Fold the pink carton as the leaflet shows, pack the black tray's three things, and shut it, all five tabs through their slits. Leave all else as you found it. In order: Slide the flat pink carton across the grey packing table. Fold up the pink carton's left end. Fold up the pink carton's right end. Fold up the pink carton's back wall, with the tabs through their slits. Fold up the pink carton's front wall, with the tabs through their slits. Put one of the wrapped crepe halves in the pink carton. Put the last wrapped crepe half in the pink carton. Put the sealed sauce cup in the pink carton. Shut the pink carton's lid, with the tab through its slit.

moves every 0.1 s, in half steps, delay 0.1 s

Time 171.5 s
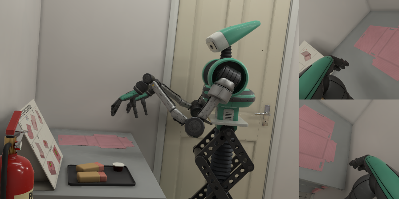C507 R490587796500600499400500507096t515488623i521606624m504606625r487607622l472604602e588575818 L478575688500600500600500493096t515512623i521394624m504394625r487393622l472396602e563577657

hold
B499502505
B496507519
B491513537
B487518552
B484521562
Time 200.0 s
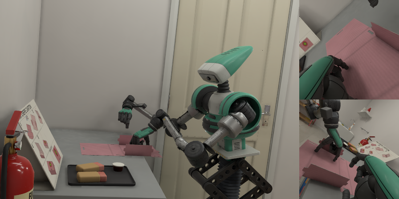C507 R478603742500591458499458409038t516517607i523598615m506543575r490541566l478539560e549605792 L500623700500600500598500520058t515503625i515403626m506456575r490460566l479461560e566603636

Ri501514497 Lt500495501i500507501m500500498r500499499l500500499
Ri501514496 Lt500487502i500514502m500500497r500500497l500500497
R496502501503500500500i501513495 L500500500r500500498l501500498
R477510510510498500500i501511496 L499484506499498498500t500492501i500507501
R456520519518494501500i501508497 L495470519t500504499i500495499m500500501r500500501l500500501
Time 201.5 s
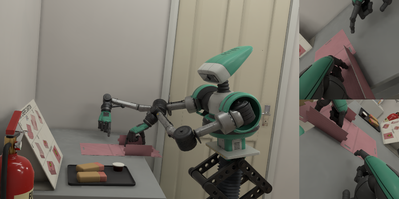C507 R448619759500600505514505401058t516517607i526638602m506543575r490541566l478539560e523572779 L493623725499600500597501524061t515505624i515402626m506456574r490460566l479461560e553590655

Ri500505496 L502506499
R498502501501500502500i500504496
R498504501i500503497 L502506499500500500500t501501501i501499500
R499512498 L503502500497500510500i501498500e497494490
R500524497i500501499 L506500501495500522500e491486482
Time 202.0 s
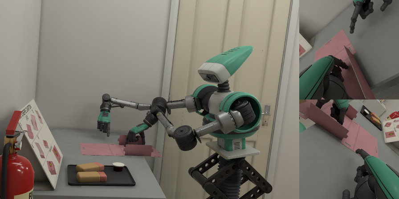C507 R447620759499600505514505401061t516517607i527643597m506543575r490541566l478539560e523573779 L493623725497600499597503524062t515505625i515401626m506456574r490460566l479461560e553589654

R500530497 L508498501495500529500e490480477
R502528496 L508498501495500529500t501498501i500504501e490478480
R503516485 L506500501495500527500t501489502i500514502m500500498r500499498l500500498
R507508474 L506502501495500522500t501478503i501523503m500500497r500500497
R509502460 L504504499496500514500t501473502i501525501m500500497l501500497
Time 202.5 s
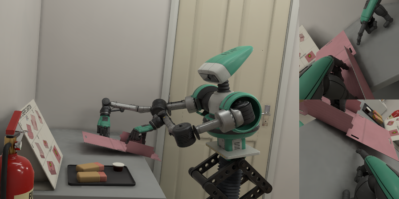C507 R448626756499600505514505401061t516517607i527643597m506543575r490541566l478539560e524576778 L494621726474596495593527523053t514502625i515412628m506456572r490460564l478461558e551585650

R510502451 Lt502481502i501514501m500500497r500500497
R510502451 Lt501489501i500503500m500500497r500500497l501499497
R507502461 L492512496499500498500t501496500i500496500m500500497r500500497
R504500479 L491514495501500489500t501501500i500492500m500500497r500500497l500500498
R502498493 L489516496504500479500t501503499i500489499m500500497l500500498e494486499
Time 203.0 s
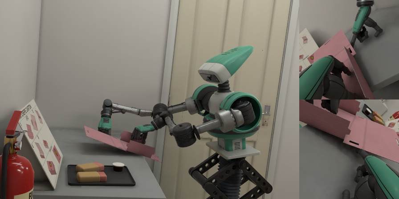C507 R451626745499600505514505401061t516517607i527643598m506543575r490541566l478539560e526582777 L494621726475597496594525523037t515491627i516422628m506456567r491460559l479460554e551585651

R506492501i501502499 L488516494503500472500t501505499i500488499m500500497r499499498l500500498e487474500
R510486503i501503498 L489518496504500469500t501507499i500488499m500500497l500499498e487472503
R515482503i501503496 L492518496503498472500t500507499i499489499m500499499l500499499e490480503
R519478505 L495516497503500478500t500508499i499491499m500499501r500499500l500499500e494484502
R523480507i501504495 L500512497503500488500t500507499i499493499m500500503r500499502l500500502
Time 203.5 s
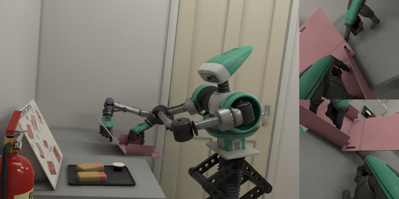C507 R454623746499600505514505401061t516517607i527643598m506543575r490541566l478539560e528586781 L493623725498600499597502524051t515498626i515409627m506456564r490459558l478459552e548579651

R525482506 L500510497i500495499m500501504r500500503l501501503
R527486505 Lm500501504r500500503e499496498
R525490506i502504494 L502510499t500498500i500502500
R521494507i502504494 Lt500492501i500507501m500499500e496488498
R519496505i502504494 L502512499t501486501i501512501m500500497r500499498l500499498
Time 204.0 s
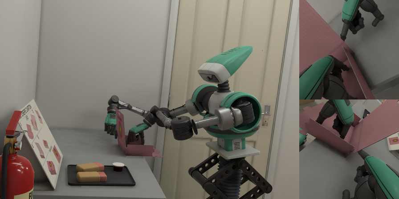C507 R461619748499600505514505401064t516517607i528648591m506543575r490541566l478539560e533590786 L493623725500600500597500525054t515501625i515408627m506456569r490459561l479460555e547577651

R519498505i501503495 Lt501487501i501510501
R521500504i501501498 Lt501489501i501506500m500500497r500499497
R517500505i501499501 Lt500494501i501500500m500500497r500499497l500499498
Ri502498502 Lt500498500i500495499m500499498
R490502497i504499501 Lt500501500i500492499m500499498l500499498
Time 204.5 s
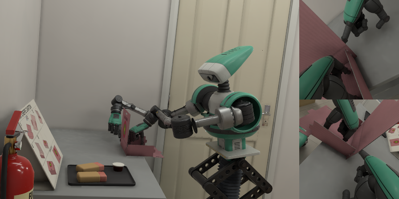C507 R465619749499600505513505401063t516517607i526648592m506543575r490541566l478539560e536592789 L493622725499600500597500525042t515494626i515419629m506456564r490457557l478458552e547576650

R475502494i505501498 L502514499
R478500495i505504494
Ri499502498 Lt500502500i500492499r499500499
Ri497499501
R498502501i496497505
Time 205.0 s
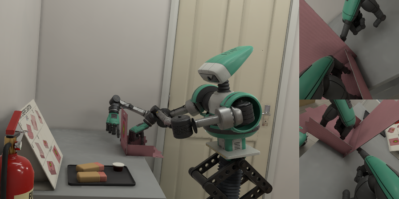C507 R462619748499600505514505401063t516517607i529648592m506543575r490541566l478539560e533590786 L493622725499600500597500525043t515494627i515417629m506455563r490457556l478458551e547576650

Ri498496505 L502510499i500494499
L506496501t500505500i500492499m500500502r500501502l500501501
L511480501498502501500t500510499i500487498m500501507r500501503l501502505e496486498
L528470506496504511500t500511498i500485497m500501507r501502508l501503506
L547472511496506521500t500508498m500500506r500501505l501502506
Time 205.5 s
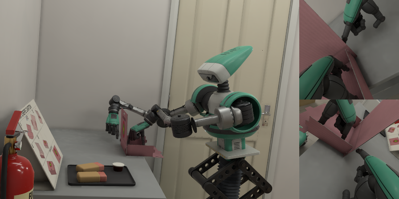C507 R461619748499600505514505401061t516517607i527644597m506543575r490541566l478539560e533590786 L497618726495600499597505523060t515504625i515402626m506456570r490459562l479461556e547574650

L559482517495508529500i500495499m500500505
L562486517495508532500m500500504r500500502
L565488518492508532500r500500502l500500502e503514508
L565488518492508532500r500500502e510532513
L565488518494510531500r500500502e515544516
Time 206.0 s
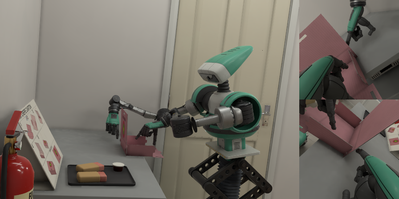C507 R461619748499600505514505401061t516517607i527644597m506543575r490541566l478539560e533590786 L511615730468595495594532515064t515507624i515401626m506456574r490459565l478461559e548577650

L561488516495508529500e515544516
L537494509496504518500e510528513
L512498503498502507500
hold
hold
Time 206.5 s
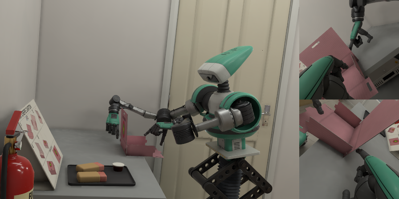C507 R461619748499600505514505401061t516517607i527644597m506543575r490541566l478539560e533590786 L519613732455589495589545510064t515508624i515401626m506456574r490459566l478461560e550583652

R508500501 L500518500t500497500i500500499e510520500
R518500504 L500534500500498500500t500495501i500502500e520540499
R522500503503498500500 L499542498t500483502i500514502m500500498r500500498l501499498e526548497
R520500502 L495538497t500499500i500498499m500501500r500501500l501500500e523542494
R512500503 L486524496t500490501i500504501m500500499r500500499l500500499e517528492
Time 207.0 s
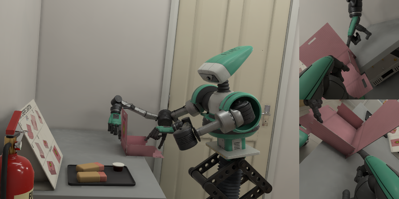C507 R465619748499600506515506401061t516517607i527644597m506543575r490541566l478539560e536592789 L518621732455589494589545511047t515497626i515413628m506457573r490460565l479461559e554592652

R506500501 L478508495t501481500i501513500m500500497r500500497l500500497e511516491
L479500496t501473499i501521500m500500497r500500497l501500497e508512494
Ri502499501 L485498497t501479499i501513499m500500497r500500497l501499497e509512495
Ri505499502 L489490496t500520498i499474497m500500503r500500502l500500502e508510497
Ri507498502 L492480496t500531497m500500504r500500502l500500502e504506499
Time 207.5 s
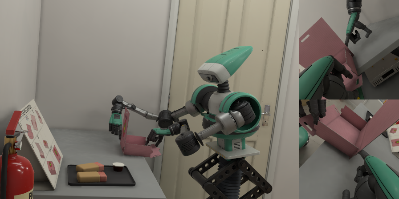C507 R466619749499600506514506401061t516517607i525644597m506543575r490541566l478539560e536593789 L514621731455589494589545510027t515485626i516428629m506457571r490460562l479460556e557595651

Ri508498502 L493478498t500531495i499474496l500501502
Ri505500499 L492476499t500517496r500500502l500500502
Ri500502497 L489474499
Ri494504495 L488476497t500501499
Ri490503495 L485478497t500495501
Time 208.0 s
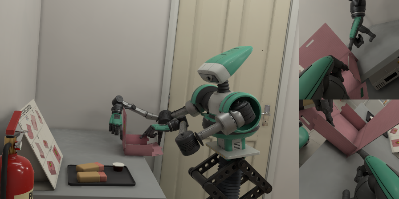C507 R466619749499600506514506401061t516517607i529644596m506543575r490541566l478539560e536593789 L511615730455589494589545510072t515518621i515406627m506457574r490460566l479461560e556594651

Ri490502497 L483478495t500492502
Ri494500500 L481480495t500491503
Ri503497505 L479480496t501491502
Ri511496507 L476478496t501491502
Ri511495507 L475478494t501491502
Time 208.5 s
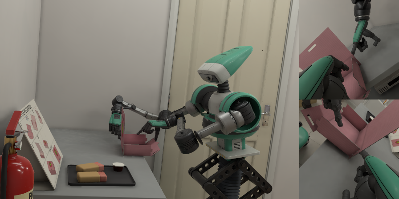C507 R466619749499600506514506401061t516517607i522643597m506543575r490541566l478539560e536593789 L506610729455589494589545510062t515508623i515406627m506457574r490460566l479461560e555592650

Ri511495506 L473482491t500493502
Ri511497502 L471488492
Ri509503495 L472492494e493488495
Ri502504495 L476496496t500495501e495488494
Ri497505495 L481498495
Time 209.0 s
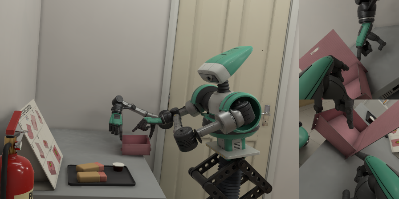C507 R466619749499600506514506401059t516517607i530640602m506543575r490541566l478539560e536593789 L499607728456589494589545510063t514509623i515406627m506457574r490460566l479461560e553589649

Ri494505494 L486500496t501490502
Ri494505494 Lt502489502
Ri498504494 Lt503488502
Ri505504495 L497498500
R502500499i512504495 L501498502t503489502
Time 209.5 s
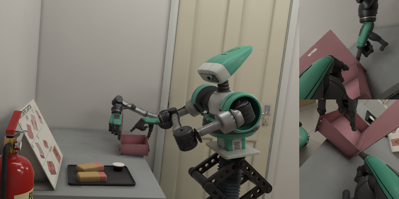C507 R466619749500600506513506401062t516517607i520644596m506543575r490541566l478539560e536593789 L498607727456589494589545510061t514507624i515406627m506457574r490460566l479461560e553589649

R496500498 L522500505t503489502
R493500498i512503495 L540504509t503488502
R494498499i512502495 L532502508
R497498500i507503494 Lt501498501
Ri497502498 L504500502t499506499
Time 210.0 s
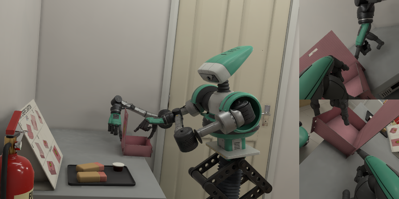C507 R464619748499600506514506401063t516517607i536648590m506543575r490541566l478539560e535592788 L504607729455589494589545511051t517498626i515406627m506457574r490460566l479461560e554590650

Ri489503497 Lt499507499
Ri489500501 Lt499506499
Ri496498503 L502500499
R506496501498502501500i501497504 L501500494500504500500
R514494504497508500500i502497504 L499498486500510500500
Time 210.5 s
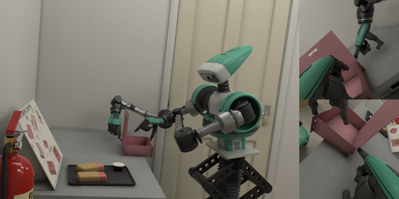C507 R465619748499600506514506401063t516517607i526647593m506543575r490541566l478539560e535592789 L504607728455589495589545510058t515504625i515406627m506457574r490460566l479461560e554591649

R517492505499510498500i501497504 L487496480501512502500
R510496503500506500500 L466494483e496488472
L460496491
Ri501501498 L471498495
Ri505504495 L486500498
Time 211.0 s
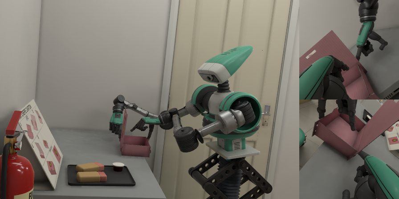C507 R466618749499600505509505400061t516517607i524644597m506543575r490541566l478539560e538594791 L497606725455589498589545505064t514511623i515406627m506457574r490460566l479461560e554589644

R503500498i508503495 L493500498t501492502
R503500498500498500500i511502495 Lt501490502
Ri512501497 Lt502489502
R502500499i511496503 L512500503t502487503
R498500497i509492509 L541502506t502485503
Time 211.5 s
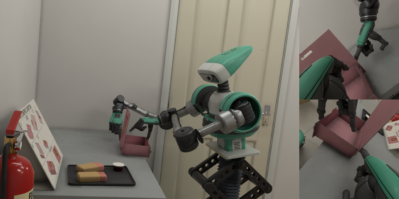C507 R466618749500600505508505400062t516517607i532645594m506543575r490541566l478539560e537594790 L499607726455589498589545505062t515508624i515406627m506457574r490460566l479461560e554589644

R495500497i505493509 L546502507t502486503
Ri497496506 L527502505t501491501
Ri492500501 Lt500502500
Ri493502498 Lt499507499
R500500500i496503496
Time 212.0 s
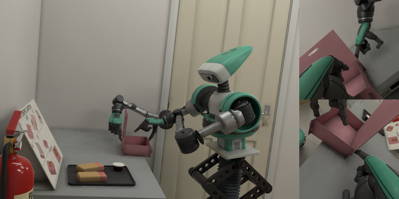C507 R465618749499600505509505401060t516517607i528641600m506543575r490541566l478539560e537593790 L504607726454589498589546505054t516500625i515406627m506457574r490460566l479461560e555591644

R494498512i489469521 L506500482
R480496533i488445522 L512500454499502498500e507496451
R468492550i491449512 L515502435e514494430
R463486557i497469492 L512502432500504500500t500501500
R463474553i500485489 L499504447
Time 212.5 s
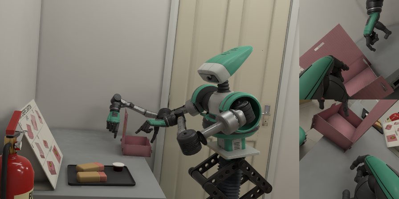C507 R459616759500600505509505401030t516517607i515582614m506543575r490541566l478539560e533588790 L506608713455589499589545503059t515505625i515406627m506457574r490460566l479461560e558590632

R466462537t500505499i500494502m500500499r500500499l501500499 L478506472
R475466520t500500499i500501500m500500499r500499500l501500500 L454506488
R488482507t500501500i500500499 L436502490
Rt500507499i501490494m500500498r500500498l500500499 L427498489e488482501
Rt501516496i503482493m500500497r500500497l500500497 L426498490e487480503
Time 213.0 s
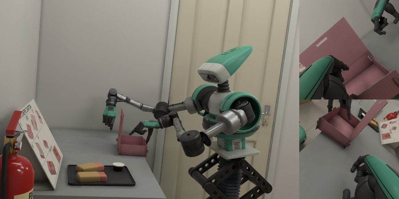C507 R454611763499600505509505401020t516523606i516573610m506544573r490540565l479539559e529580789 L492608709455589498589545503059t515505625i515406627m506457574r490460566l479461560e558588628

R501500502t502516495i503483493m500500497r500500497l501500497 L424498488e488484507
Rt500491502i499507499m500500502r500500502l500500502 L424498488e489486509
Rm500500502r500500502l500500502 L426498490e487486513
Rt499486503m500500502 L426498490e487486516
Rm500500502r500500501l500500501 L426498490e486486518
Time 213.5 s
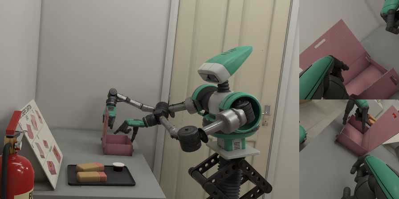C507 R454611763499600505509505401025t517519607i516575608m506543573r490540565l479539559e529580789 L473609707455589498589545503059t515505625i515406627m506457574r490460566l479461560e555584631

L429498490e486486521
Rm500500501 L454492493
L501482502
L527480505
L521488501
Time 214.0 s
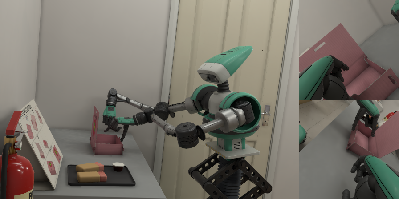C507 R454611763499600505509505401027t516517606i516576608m506543575r490540566l478539560e529580789 L466606706455589499589545503059t515505625i515405627m506457574r490460566l479461560e553582633

hold
hold
hold
Li500495499m500500501
Lt500502499i502494498m499499511
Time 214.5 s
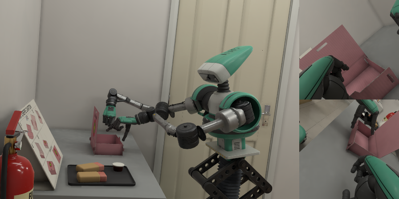C507 R454611763499600505509505401027t516517606i516576608m506543575r490540566l478539560e529580789 L467605706455589498589545503060t515505625i515405627m506457574r490460566l479461560e553582633

Lt500504499i505492498m498487533
Lt500506499i507492498m499456547
Lt500506499i506492498m501443536
Lm502453515
Lm502476501
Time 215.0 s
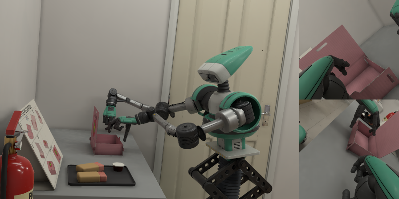C507 R454611763499600505509505401027t516517606i516576608m506543575r490540566l478539560e529580789 L467605706455589498589545503096t515512623i523395624m506399626r490460566l479461560e553582633

hold
Lm500497500
L502484493499506498500t500495501i500506501m500507500
L506458475498516494500t500489501i500511501m500512500
L510446449495524491500t500492501i500511500m500512500
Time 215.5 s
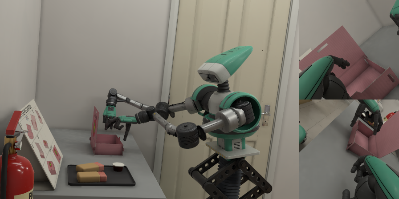C507 R454611763499600505509505401027t516517606i516576608m506543575r490540566l478539560e529580789 L468600703457590501590543496086t515505624i523404626m506404625r490460566l479461560e554580629

L515458422494532489500t500494500i500504500m500505500e529464411
L518478407496534488500t500495501i500501500m500502500e546466400
L519494398496534488500t500485501i500506501m500507500r500500498l500500498e555472405
L518502397496532488500t500497500i500501500m500502500r500500501l501500500e561472416
L517506395494532487500t500490500i500505500m500505500r500500499l500500499
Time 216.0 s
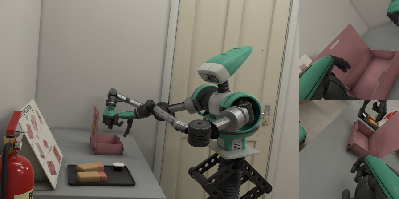C507 R454611763499600505509505401027t516517606i516576608m506543575r490540566l478539560e529580789 L472597680467594506589533470068t515493625i523409626m506411625r490460565l479461559e565572606

L517504395494532487500t500506499i500498499m500497500r500500501l500500501
L517508395496532488500
L518506397496532488500
L518506397496532488500
L519508398496532488500
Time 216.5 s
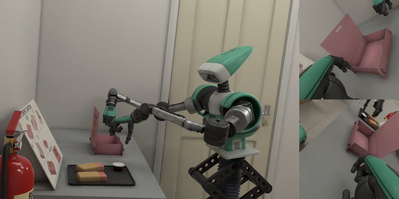C507 R454611763499600505509505401027t516517606i516576608m506543575r490540566l478539560e529580789 L477599653480598510580522444076t515499624i523408625m506408625r490460566l478461560e578567593

L519510398494534487500
L517514402492530486500
L516520411489520486500
L515526422486510486500
L513528429485504484500e493486501
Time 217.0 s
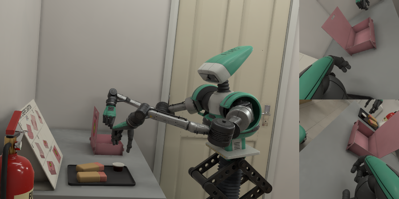C507 R454611763499600505509505401027t516517606i516576608m506543575r490540566l478539560e529580789 L483604626496600504567506426076t515499624i523407625m506408625r490460566l478461560e581567592

L509524450487502487500
L504512476
hold
hold
hold
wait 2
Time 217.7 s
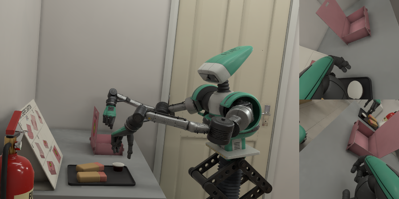C507 R454611763499600505509505401027t516517606i516576608m506543575r490540566l478539560e529580789 L484607621500600500567500426076t515499624i523407625m506408625r490460566l478461560e580565592

R503500500 B501500500
R504500502 B502501500
R508500504 B504501500
R512498506 B506501500
R513498507 B508502500
R515500509 B509503500
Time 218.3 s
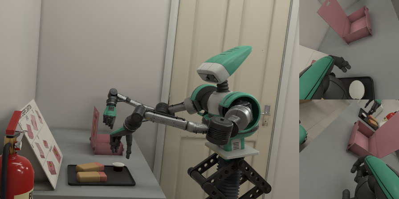C507 R454611763499600505509505401027t516517606i516576608m506543575r490540566l478539560e528582790 L481607620500600500567500426076t515499624i523407625m506408625r490460566l478461560e578565591

R520500509 B510503500
R521498511 B512503500
R523500513 B513503500
R526500513 B514503500
R527500515 B515504500
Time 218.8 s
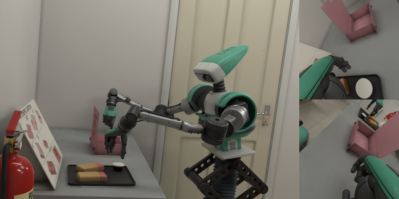C507 R454611763499600505509505401027t516517606i516576608m506543575r490540566l478539560e527586792 L475607617500600500567500426076t515499624i523407625m506408625r490460566l478461560e572565588

R530498515 B515504499
R530500515 B516504499
R531498516 B516504500
R529498518 B516504500
R530500515 B516504500
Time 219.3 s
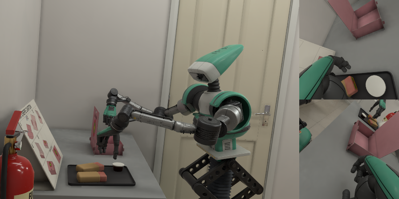C507 R455611764499600505509505401027t516517606i516576608m506543575r490540566l478539560e526590794 L468607613500600500567500426076t515499624i523407625m506408625r490460566l478461560e564565584

R530498515 B516504500
R528500513 B515504500
R527500512 B515504500
R527500515 B514504500
R524498514 B513504500
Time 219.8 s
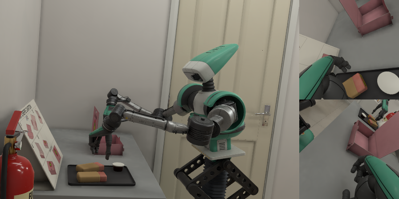C507 R455611764499600505509505401027t516517606i516576608m506543575r490540566l478539560e525592795 L460607609500600500567500426076t515499624i523407625m506408625r490460566l478461560e557565580

R521498511 B511503500
R520498509 B510502500
R517500509 B509502500
R513500507 B508502500
R509498505 B506502500
